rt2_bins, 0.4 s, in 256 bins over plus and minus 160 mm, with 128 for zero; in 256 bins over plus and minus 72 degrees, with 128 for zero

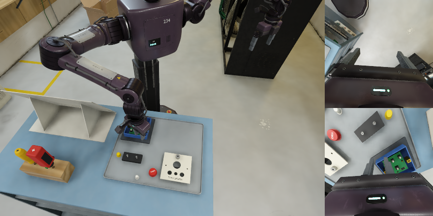R 456 -268 81, 0 0 -100, -91 -42 0, 29. L 365 465 292, 0 0 -100, 0 100 0, 110. Base. Camera 900 -367 822, -57 28 -78, 45 89 -1

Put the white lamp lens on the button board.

0 192 94 128 128 128 158 188 129 128 128 128 128 128 0 128 128 128
